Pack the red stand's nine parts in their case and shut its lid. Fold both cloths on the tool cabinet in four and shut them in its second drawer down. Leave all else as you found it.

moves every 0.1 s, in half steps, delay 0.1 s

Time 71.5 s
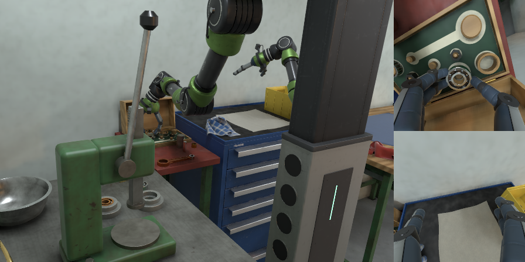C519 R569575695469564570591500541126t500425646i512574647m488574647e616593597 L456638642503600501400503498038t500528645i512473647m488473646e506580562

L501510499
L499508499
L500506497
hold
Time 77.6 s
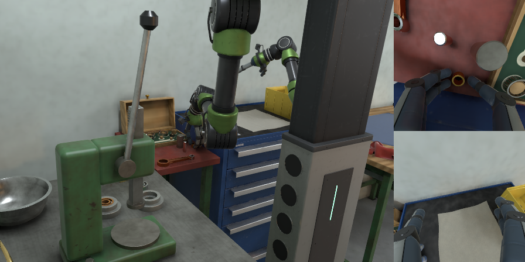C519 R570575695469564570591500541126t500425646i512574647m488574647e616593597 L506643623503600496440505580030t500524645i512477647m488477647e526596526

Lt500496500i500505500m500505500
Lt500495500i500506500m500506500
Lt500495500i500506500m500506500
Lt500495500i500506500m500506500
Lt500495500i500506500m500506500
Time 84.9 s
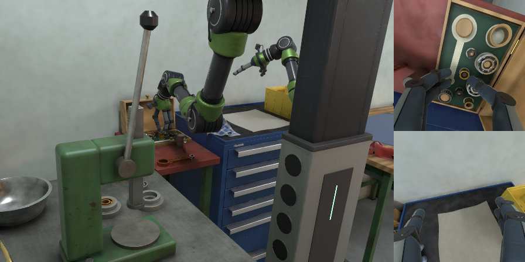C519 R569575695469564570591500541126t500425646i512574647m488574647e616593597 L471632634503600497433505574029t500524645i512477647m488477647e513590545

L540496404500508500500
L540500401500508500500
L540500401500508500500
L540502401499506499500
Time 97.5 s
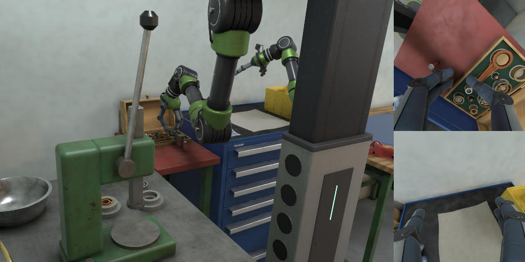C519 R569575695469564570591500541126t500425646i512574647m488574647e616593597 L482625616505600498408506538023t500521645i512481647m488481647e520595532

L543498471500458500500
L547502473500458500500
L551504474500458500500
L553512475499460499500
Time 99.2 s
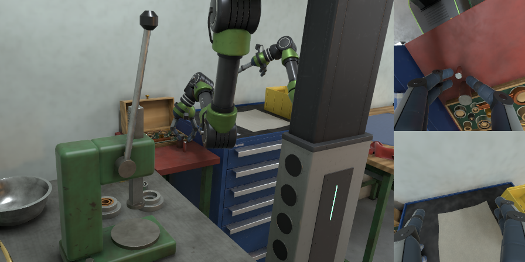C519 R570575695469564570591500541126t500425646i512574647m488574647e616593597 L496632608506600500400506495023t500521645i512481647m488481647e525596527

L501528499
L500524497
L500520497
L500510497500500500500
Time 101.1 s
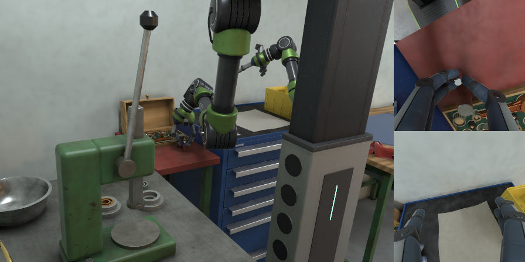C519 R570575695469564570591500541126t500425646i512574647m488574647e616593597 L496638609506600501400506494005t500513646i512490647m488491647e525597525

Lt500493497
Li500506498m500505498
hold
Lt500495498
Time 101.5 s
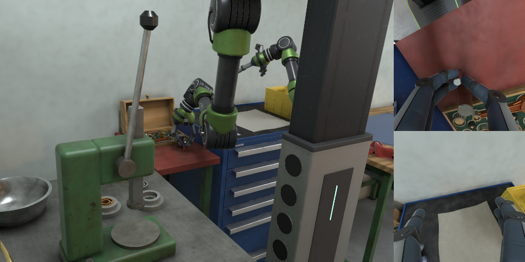C519 R570575695469564570591500541126t500425646i512574647m488574647e616593597 L496638609506600501400506494003t500511645i512490647m488492646e525597525

hold
hold
L500484497
L500470497
L500448497
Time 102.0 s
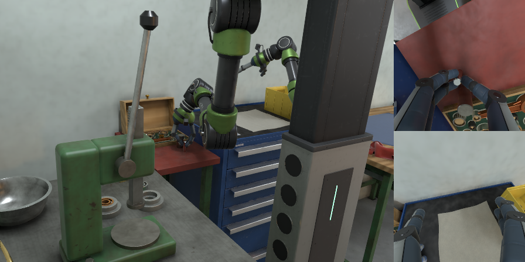C519 R570575695469564570591500541126t500425646i512574647m488574647e616593597 L496637609506600501400506494003t500511645i512490647m488492646e525597525

L500432497
L500422500
L499424507
L494436521
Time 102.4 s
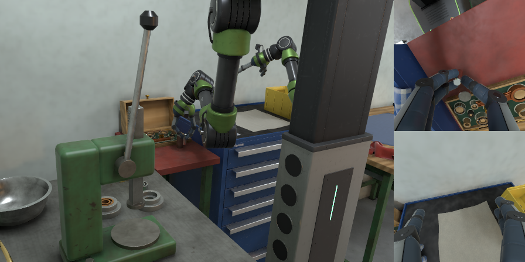C519 R570575695469564570591500541126t500425646i512574647m488574647e616593597 L496628609506600501400506494003t500511645i512490647m488492646e525596527

L490452537500502497500
L485472554
L481486567501502496500
L479494576i500507497m500504499
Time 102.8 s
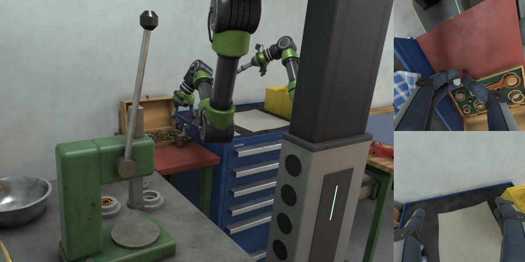C519 R570575695469564570591500541126t500425646i512574647m488574647e616593597 L495620614507600501400507495003t500511645i512490647m488492646e523594535

L478498580503504497500
L478498580503504497500
L478498580503504497500i500506498m500505498
L478500580503502497500
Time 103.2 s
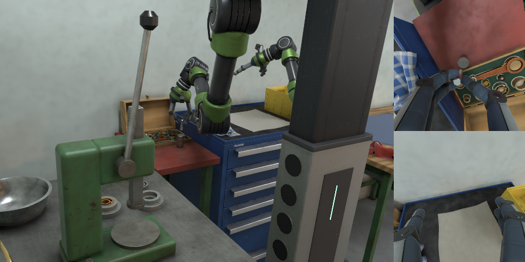C519 R569575695469564570591500541126t500425646i512574647m488574647e616593597 L492619627509600501400509497003t500511645i512490647m488492647e520591546

L476502582503502497500
L475506580
L473510579
L472516577501500499500
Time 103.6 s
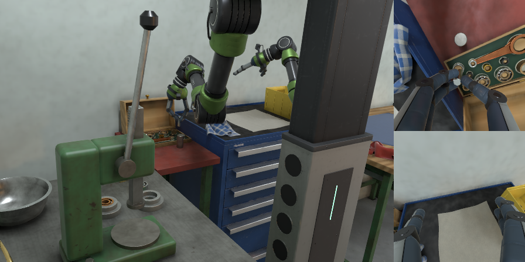C519 R570575695469564570591500541126t500425646i512574647m488574647e616593597 L488620640511599501401511498002t500511645i512490647m488493646e517585558

L470520576
L473526568
L479532555
L487538534
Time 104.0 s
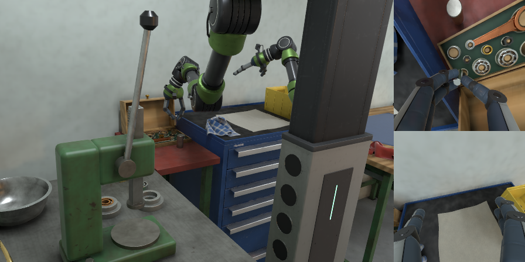C519 R570575695469564570591500541126t500425646i512574647m488574647e616593597 L484623653512599501401512498002t500511645i512490647m488493646e514577569

L494536516
L496526504
hold
hold
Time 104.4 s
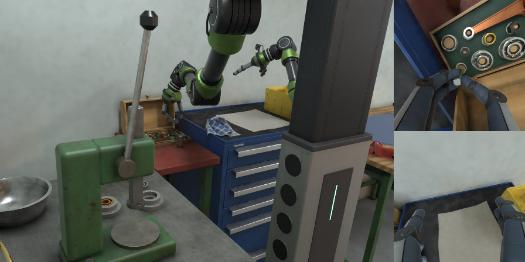C519 R570575695469564570591500541126t500425646i512574647m488574647e616593597 L482629657511599502401511498002t500511645i512490647m488493646e513574572

L500500497
hold
hold
L500500497
L500502497
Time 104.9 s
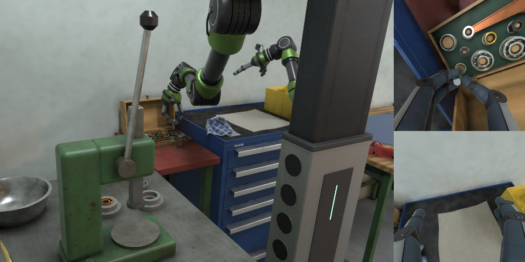C519 R570575695469564570591500541126t500425646i512574647m488574647e616593597 L482630658511599502401511498002t500511645i512490647m488493646e513574572

L500506497
L501508499
L501510499
L501510499
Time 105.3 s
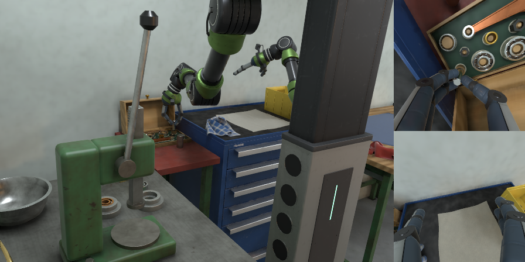C519 R570575695469564570591500541126t500425646i512574647m488574647e616593597 L482631658511599502401511498002t500511645i512490647m488493646e513574572

L500510497
L500510497
L501510496
L501510496
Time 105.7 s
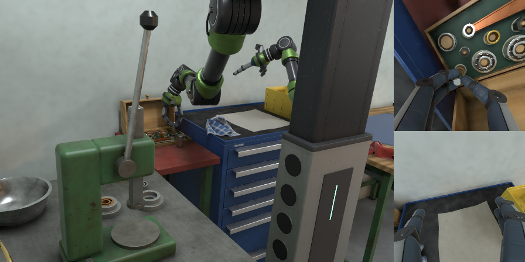C519 R570575695469564570591500541126t500425646i512574647m488574647e616593597 L482633658511599502401511498002t500511645i512490647m488493646e513574572

L500510497
L500508497
hold
hold
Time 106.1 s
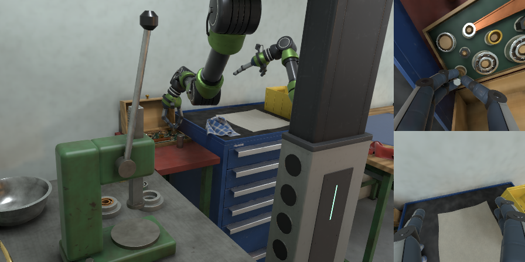C519 R570575695469564570591500541126t500425646i512574647m488574647e616593597 L482635658511599502401511498002t500511645i512490647m488493646e513574572

hold
Lt500496499i500504498m500503499
Lt500499500i500502500m500501500
Lt500501500i500499500m500499500
Lt500502500i500498500m500498500
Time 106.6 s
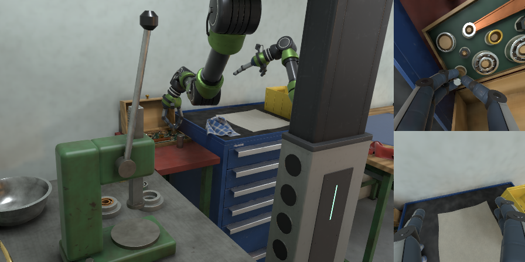C519 R570575695469564570591500541126t500425646i512574647m488574647e616593597 L482635658511599502401511498003t500512645i512490647m488492647e513574572

Lt500503500i500497500m500496500
Lt500504500i500496500m500495500
Lt500508500i500490499m500488500
Lt500506500i500492499m500491500
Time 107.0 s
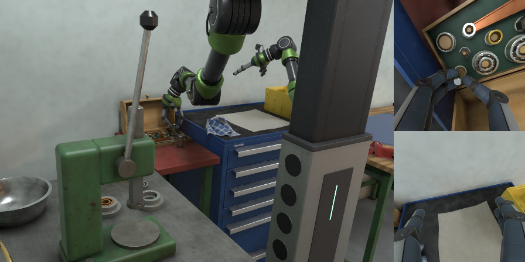C519 R570575695469564570591500541126t500425646i512574647m488574647e616593597 L482635658511599502401511498010t500515645i512487647m488489647e513574572

Li500495500
hold
hold
hold
L500484497t500508500i500492500m500492500
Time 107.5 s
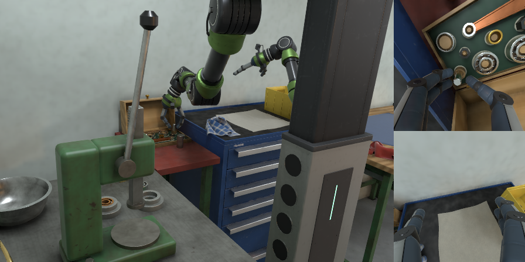C519 R570575695469564570591500541126t500425646i512574647m488574647e616593597 L482635658511599502401511498023t500521645i512480647m488480647e513574572

L500468494t500509500m500491500
L501450490
L503442479500498500500
L508450459500494500500
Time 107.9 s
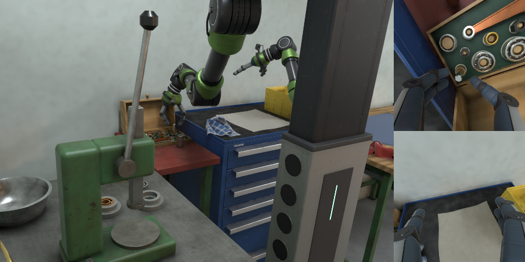C519 R570575695469564570591500541126t500425646i512574647m488574647e616593597 L482630657511599502401511498039t500529645i512473647m488472647e513574572

L515466437499490501500
L520482420499488504500
L522490411497486506500
L522494409497486506500
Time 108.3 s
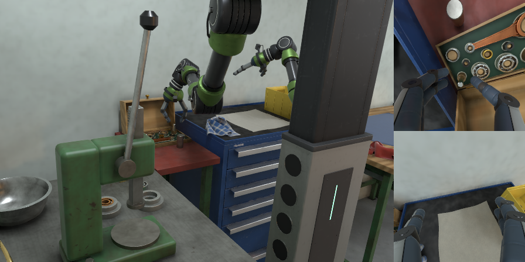C519 R570575695469564570591500541126t500425646i512574647m488574647e617593597 L484625648510600503401510493041t500530645i512472647m488471647e515580565

L523494407497486503500
L523496407497486503500
L523496407497486503500
L522502411496486504500
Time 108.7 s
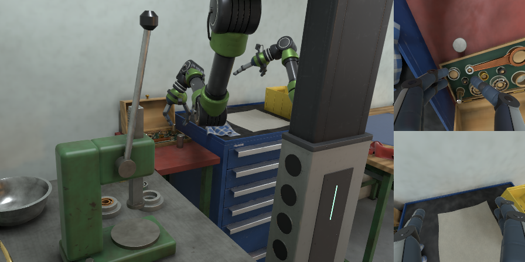C519 R570575695469564570591500541126t500425646i512574647m488574647e616593597 L488624633507600502401507485041t500530645i512472647m488471647e518587554

L520508417496486504500
L515518440497490503500
L509526464
L504522484
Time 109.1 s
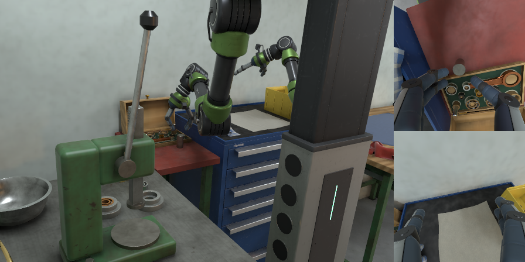C519 R570575695469564570591500541126t500425646i512574647m488574647e616593597 L490626622505600502403505478041t500530645i512472647m488471647e521592543

hold
hold
hold
hold
